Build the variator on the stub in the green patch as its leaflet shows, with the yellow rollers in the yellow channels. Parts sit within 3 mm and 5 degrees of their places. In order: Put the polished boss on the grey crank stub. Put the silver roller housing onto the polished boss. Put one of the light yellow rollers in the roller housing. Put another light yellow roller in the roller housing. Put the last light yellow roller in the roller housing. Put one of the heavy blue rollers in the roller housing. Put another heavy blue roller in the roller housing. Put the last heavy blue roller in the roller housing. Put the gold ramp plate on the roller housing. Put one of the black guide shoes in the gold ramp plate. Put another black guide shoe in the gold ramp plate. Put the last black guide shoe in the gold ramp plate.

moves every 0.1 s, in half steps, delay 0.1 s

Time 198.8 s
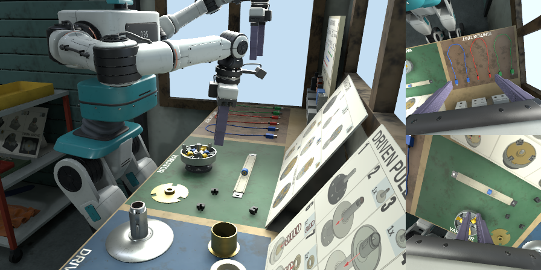C519 R516580463491599507498507400017e463517412 L552533568500600500531500595128e508481627

R569530462489534488500
R563530463489526490500
R552526470492518494500
R540522477495510495500
R526514487
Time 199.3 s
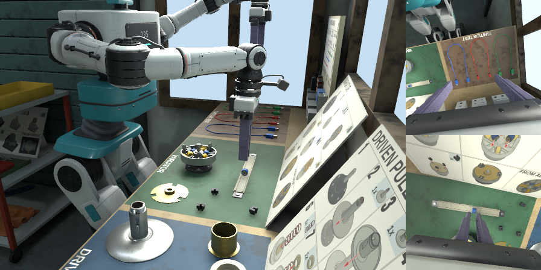C519 R533587454499600500473500404017e467519416 L553533568500600500531500595128e508481627

R511506495
hold
hold
R497514503500500500508
R497528505
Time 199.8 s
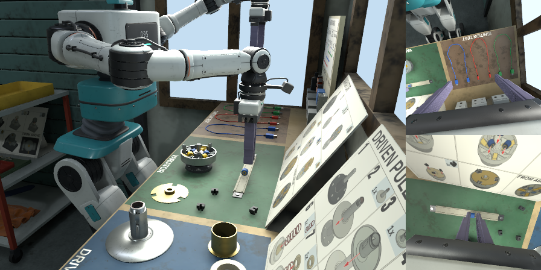C519 R535589452500600499473500404017e468520418 L553533568500600500531500595128e508481627

R499534502
R501528502
R498518501
R500506500
hold
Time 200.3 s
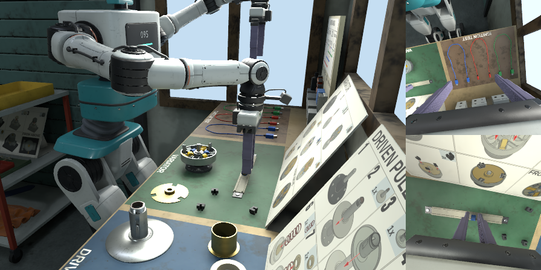C519 R534596453500600499473499404025e468523418 L553533568500600500531500595128e508481627

hold
hold
hold
R500500500500500500475
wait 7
R500490500
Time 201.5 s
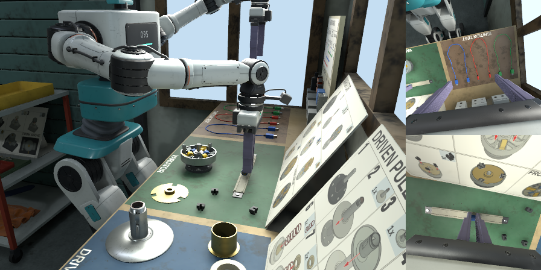C519 R534596453500600499473500404013e468523418 L553533568500600500531500595128e508481627

R498470501500498500500
R490454503499488498500
R474446505497470497500
R463446508497454497500
R455454510497444497500
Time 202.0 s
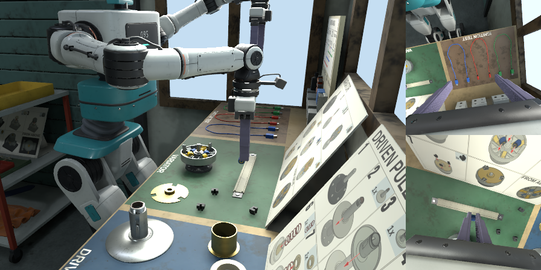C519 R531586454503600498488499401013e466519416 L553533568500600500531500595128e508482627

R451464511497440495500
R449470511496438493500
R450474513498438494500
R450480513498438494500e460486473
R448484514500436494500
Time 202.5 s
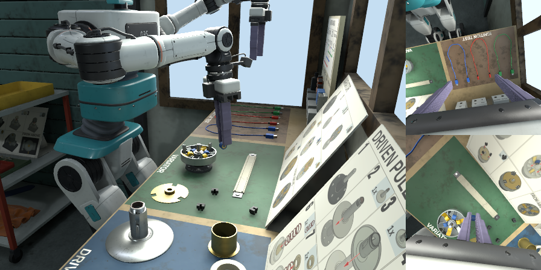C519 R517577457511599499544494410013e456515407 L552533568500600500531500595128e508482627

R446488516502436493500
R446494516502436493500
R446502516503436495500
R453516516505440495500
R460536512505452497500
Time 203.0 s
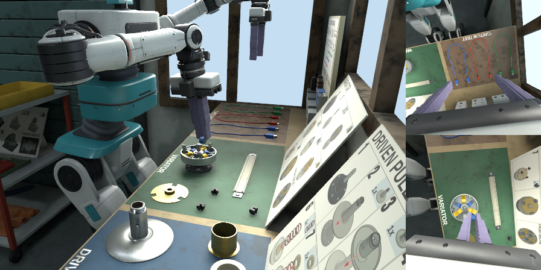C519 R503575461516598509587490451013e443515400 L552533568500600500531500595128e508481627

R473548507503468497500
R488548503
R498534501
hold
R500502500
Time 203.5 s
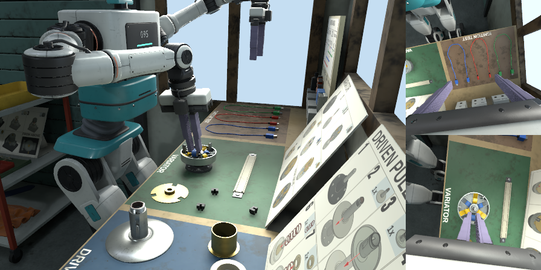C519 R498585462516598514594489469013e436520398 L553533568500600500531500595128e508481627

hold
hold
R500502500
R500504500
R500506500
R500506500
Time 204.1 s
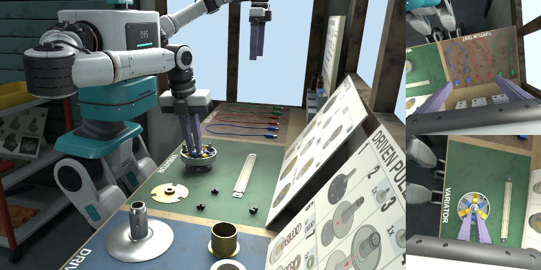C519 R498586462516598514594489468013e436520398 L553533568500600500531500595128e508481627

R498504501
R498502501498500501500
R498502501
R500504500
R500504500
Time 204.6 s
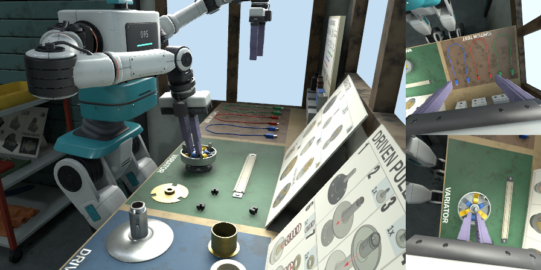C519 R498587462515598513594489468013e437520398 L553533568500600500531500595128e508481627

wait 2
R500500500500500500510
R500500500500500500504
R500498500
R500484500
R500466500
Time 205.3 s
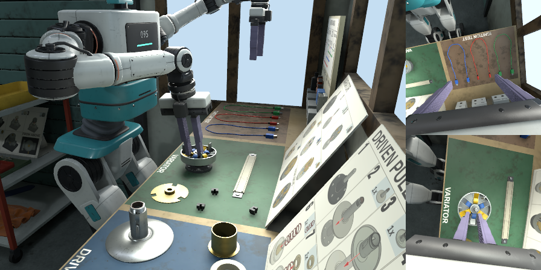C519 R498587462515598513594489468022e437521398 L553533568500600500531500595128e508481627

R500456500
R498454501e502476499
R500470500
R500490500
hold
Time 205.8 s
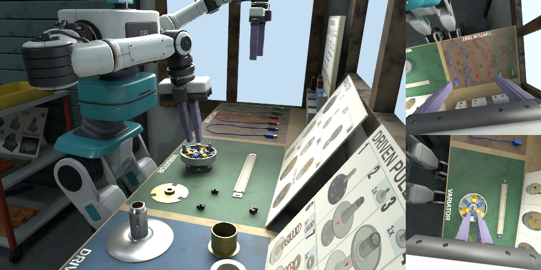C519 R498577462515598513594489468017e437516398 L552533568500600500531500595128e508481627

hold
R494504485500500500523
R485510465498500501500
R475518444495502503500
R469524429492504508500
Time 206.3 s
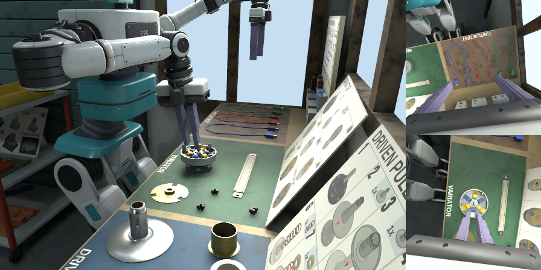C519 R496579457515598512594489468029e433516397 L553533568500600500531500595128e508481627

R463532421489506513500
R460538417486508518500
R463540421488506518500
R468538432491504513500
R476530448496504507500
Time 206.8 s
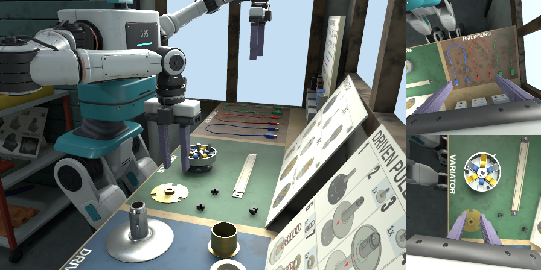C519 R486588436503600502593498464040e422518395 L553533568500600500531500595128e508481627

R485522465
R494512483499500502500
hold
R500500500
hold
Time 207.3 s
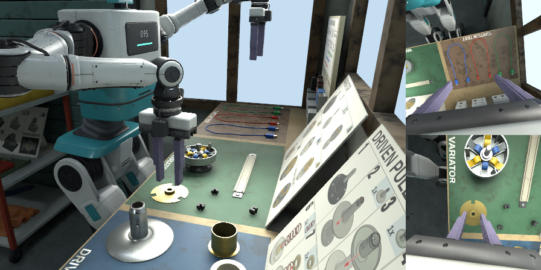C519 R483592430500600500593500463040e418518395 L553533568500600500531500595128e508481627

R500502500
R500514500
R500526500
R500532500499500498500
R500530500
R500518500
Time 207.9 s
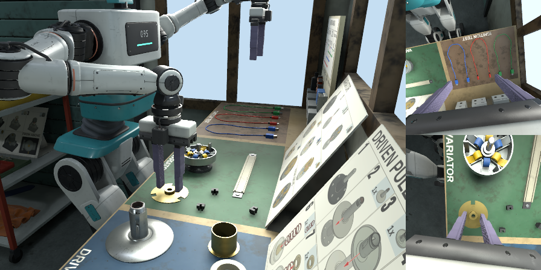C519 R483598430500600500593500463040e418520395 L553533568500600500531500595128e508481627

hold
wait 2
R498500501500500500460
hold
R500500500
hold
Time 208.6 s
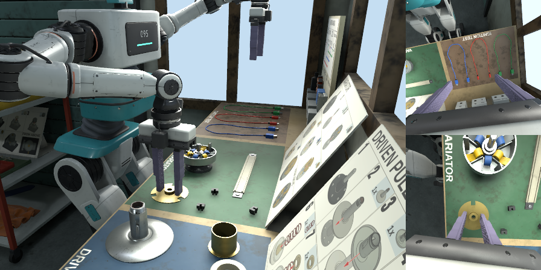C519 R483599430500600500593500463040e417520395 L553533568500600500531500595128e508481627

hold
hold
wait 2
R500490500
R501474502500498500500
R504456509500488500500
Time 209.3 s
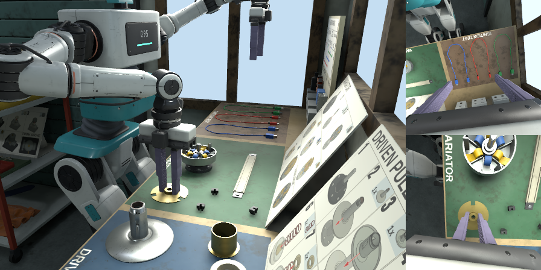C519 R483599430500600500593500463025e418520395 L553533568500600500531500595128e508481627

R510442522500476500500e518480499
R515440533500464500500
R519446543501452502500
R523454548501446502500
R525460549500444500500
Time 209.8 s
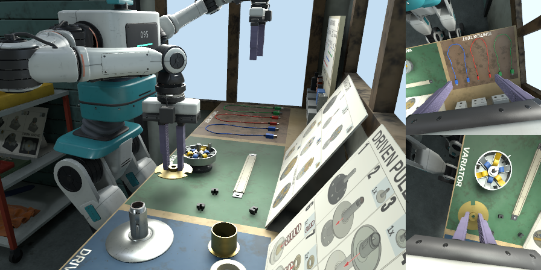C519 R486585437500600500599500489025e423516395 L553533568500600500531500595128e508482627

R524466552500444500500
R524472552500444500500
R524474554500442500500
R524478554500440500500
R524484554502442499500e555490521
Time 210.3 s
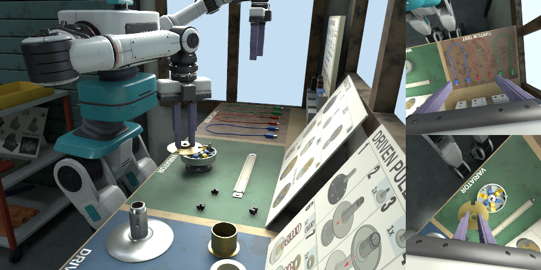C519 R493576451500600500591500542025e439514399 L553533568500600500531500595128e508481627

R524490554502442499500e552490526
R524500552500444500500
R520510546500448500500
R515520535502460499500
R509528520501478498500
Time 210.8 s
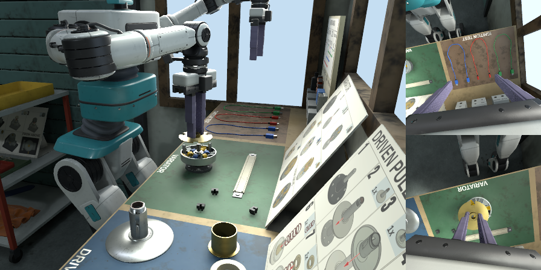C519 R499575465500600500556500583025e453513405 L553533568500600500531500595128e508481627

R504524509499490498500
R501512502
hold
hold
hold
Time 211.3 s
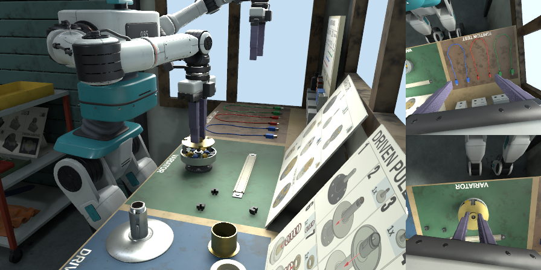C519 R500580467500600500547500588025e455516407 L553533568500600500531500595128e508481627

hold
R500500500500502500500
R500504500
R500508500
R500508500
R500508500
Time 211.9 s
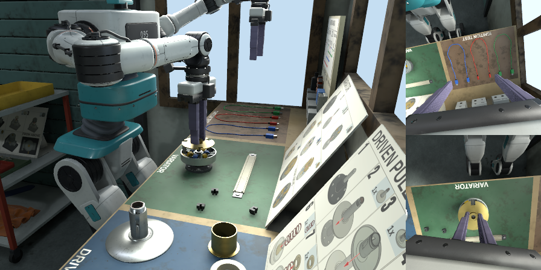C519 R500581467500600500548500588025e455516407 L553533568500600500531500595128e508481627

R500510500
R498510501501500502500
R498510501
R498510501
R498510501
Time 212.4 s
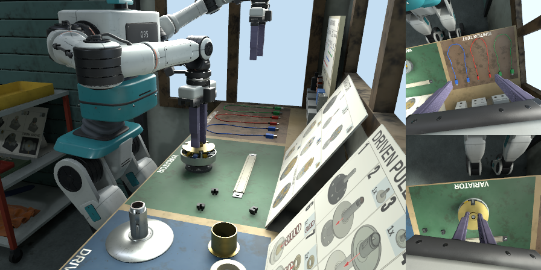C519 R500583467500600500548500588025e455517407 L553533568500600500531500595128e508481627

R498508501
R498508501
R498510501
R498508501
hold
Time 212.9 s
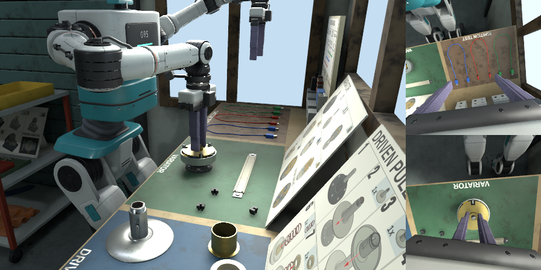C519 R500586467500600500548500588025e455519407 L553533568500600500531500595128e508481627

hold
hold
R498500501500500500510
R498500501500500500504
hold
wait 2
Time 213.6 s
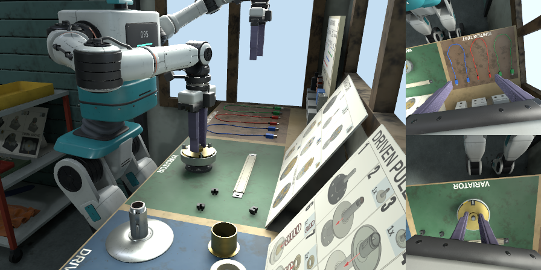C519 R500586467500600500548500588035e455519407 L553533568500600500531500595128e508481627

hold
R502490499
R502474499
R502462493500510500500
R505458480500526500500
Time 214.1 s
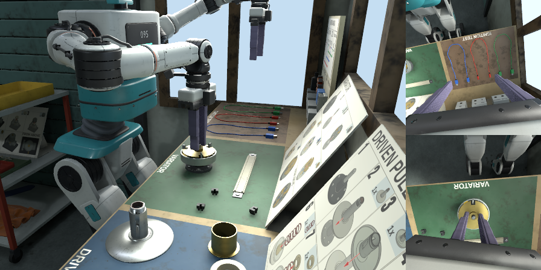C519 R500584467500600500548500588029e455518407 L553533568500600500531500595128e508481627

R510468466500540500500
R513486455500552500500
R516504448501556502500
R517514446500558500500e479498489
R517520444500556500500
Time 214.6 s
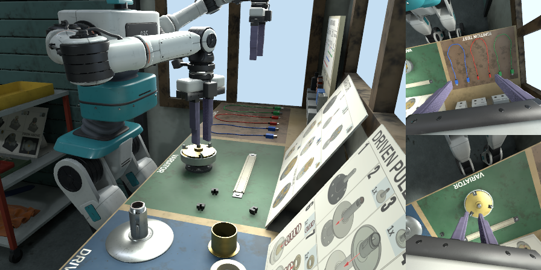C519 R503578458500600500577500563029e451515404 L552533568500600500531500595128e508481627

R516522442500554500500
R516528442500552500500
R517532440499550498500
R517536438498544499500
R517536440498536501500
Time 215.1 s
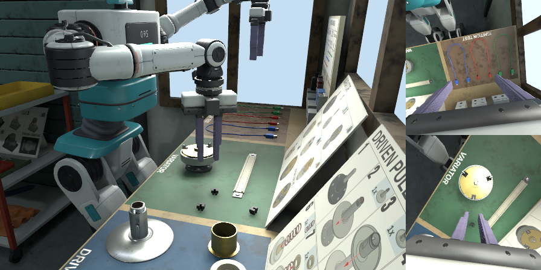C519 R508585442500600501599500517029e445517401 L553533568500600500531500595128e508481627

R516532448500524500500
R512524460499512498500
R508514475
R503506489500502500500
hold
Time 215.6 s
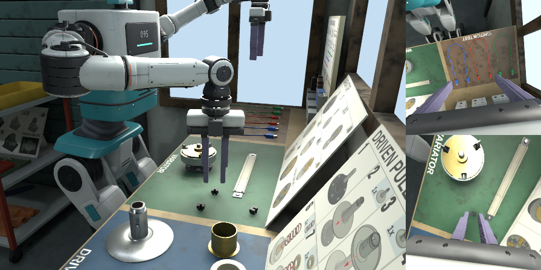C519 R511592430500600500600500497029e442520400 L552533568500600500531500595128e508481627

hold
hold
hold
R501512502499498498500
R501524502499496498500
R498530501500496500500
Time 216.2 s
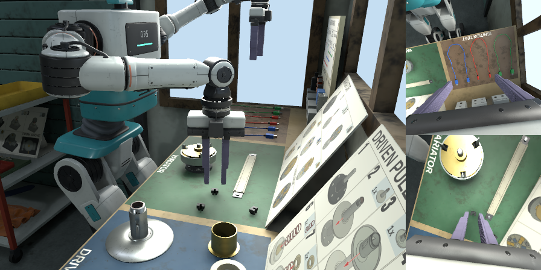C519 R512593430500600500600500497029e442520400 L553533568500600500531500595128e508481627

R500528500
R500518500
hold
hold
hold
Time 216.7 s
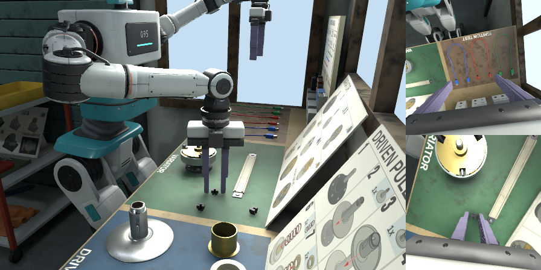C519 R511599430500600500600500499029e442523401 L553533568500600500531500595128e508481627

R500500500500500500471
hold
hold
hold
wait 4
R501490502
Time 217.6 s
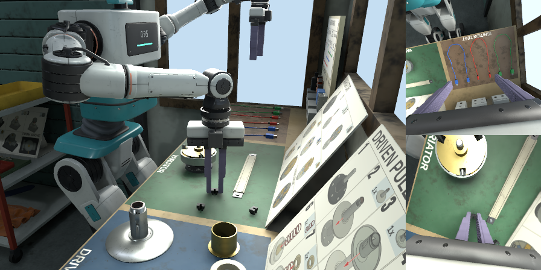C519 R511599430500600500600500499017e442523401 L553533568500600500531500595128e508481627

R499472504
R494454518500496500500
R486440541500490500500
R479438563499486502500
R475442579499482502500e520472505
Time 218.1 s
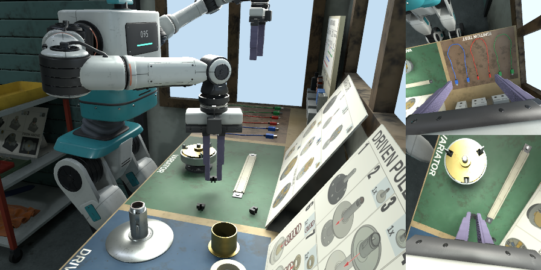C519 R510590434501600500600499502017e442520400 L553533568500600500531500595128e508481627

R473454586501482502500
R472468584501482502500
R479486570502484501500
R487510545502490499500
R493518522
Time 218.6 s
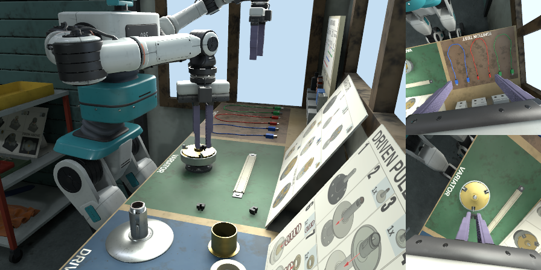C519 R503579455500600499598500519017e449515403 L552533568500600500531500595128e508482627

hold
R499502502
hold
hold
R499502498
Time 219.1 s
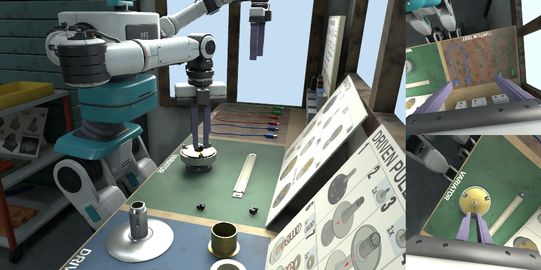C519 R502581458500600500598500520017e450516404 L553533568500600500531500595128e508482627

R499504498501498502500
R500504500
R500506500
R500508500
R500506500
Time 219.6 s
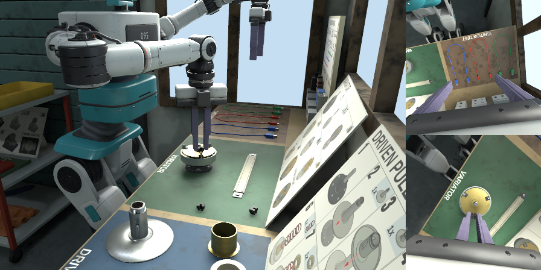C519 R502582458500600500598500521017e450517404 L553533568500600500531500595128e508482627

R501506498
R501506498
R501506498
R499506498
R499506498
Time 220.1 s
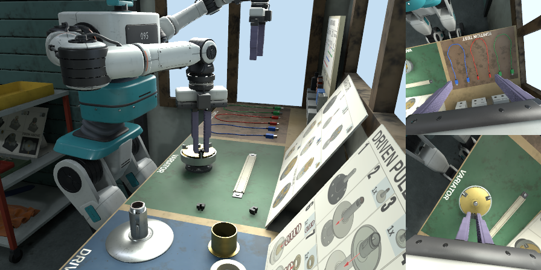C519 R502584458500600500598500521017e450517404 L553533568500600500531500595128e508482627

R500508500
R500508500
R500506500
R500504500
hold
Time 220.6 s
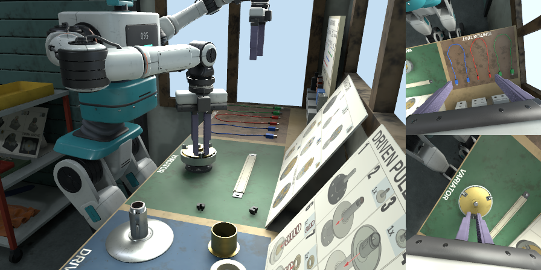C519 R502586457500600500598500521017e450518404 L553533568500600500531500595128e508482627

R500502500
hold
hold
R500500500499500498512
hold
hold
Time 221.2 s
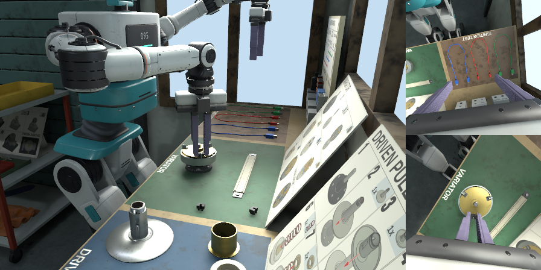C519 R502586457500600500598500521017e450518403 L553533568500600500531500595128e508482627

hold
hold
hold
R499490498
R499472496
R500468477500508500500
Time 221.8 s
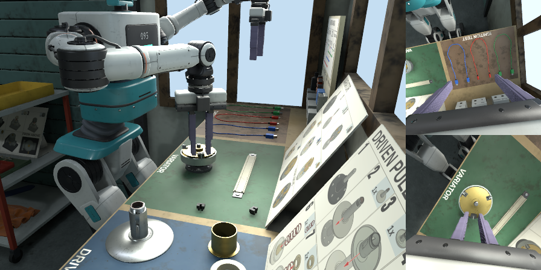C519 R502585457500600500598500521029e449518403 L553533568500600500531500595128e508482627

R502482446501520502500
R502502419501528502500
R501518407500530500500
R502528402498528501500
R501532401498526501500
